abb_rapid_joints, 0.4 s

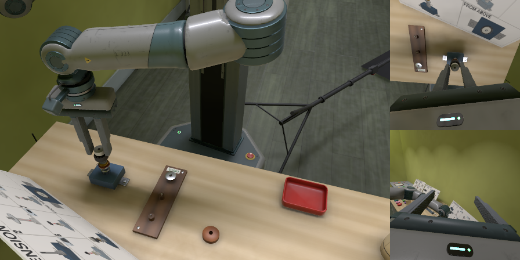R joints 49 35 4 144 -107 81 24, 520 -172 1388, 69 72 -7, 72 -69 0, 128. L joints 78 15 -92 85 79 -84 -88, 628 15 911, 0 0 -100, 37 -93 0, 33. Torso joints 786. Camera 989 467 1463, -64 -34 -69, -45 89 -2
T_ROB_R: MoveAbsJ [49.4,35.3,4.3,144.2,-107.4,81.3,24.1], vmax, fine, tool0;
T_ROB_R: g_MoveTo 128.0;
T_ROB_L: MoveAbsJ [78.2,15.2,-92.1,85.2,78.8,-84.1,-87.7], vmax, fine, tool0;
T_ROB_L: g_MoveTo 32.7;
Set_torso [785.5];

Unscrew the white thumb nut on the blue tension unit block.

T_ROB_L: MoveAbsJ [80.2,15.2,-95.2,85.3,80.9,-81.5,-143.4], vmax, fine, tool0;
